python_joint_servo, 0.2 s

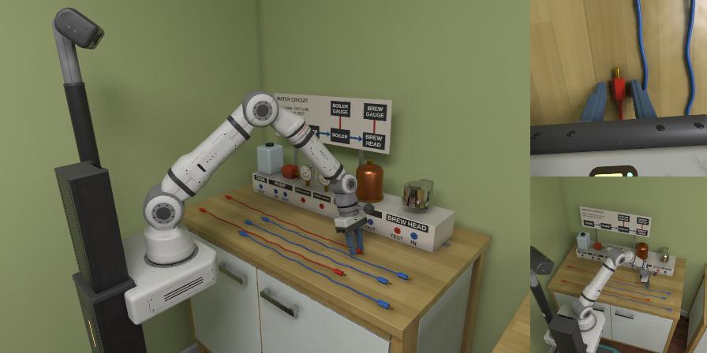R joints 31 43 98 -24 33 79, 543 -349 15, 0 -26 -97, -100 1 0, 32. Torso joints 565. Base. Camera -395 -968 652, 63 71 -32, 73 -68 -5
arm.servo_j([0.541, 0.758, 1.704, -0.416, 0.584, 1.382])
arm.gripper.move(0.032)
torso.move(0.565)
base.move(0.000, 0.000, 0.000)

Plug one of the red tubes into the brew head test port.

arm.gripper.move(0.000)
